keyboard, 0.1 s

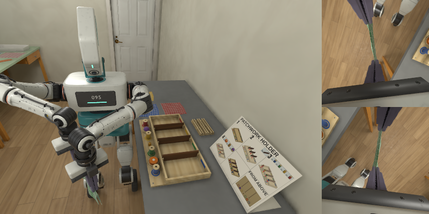R -325 635 487, 0 100 0, -72 0 -69, 2. L -221 636 379, 0 100 0, 73 0 68, 2. Base. Camera 803, 4 53 84, 100 -7 0

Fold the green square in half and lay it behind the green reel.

R> z3 L> x2 B 23 0 -0.1
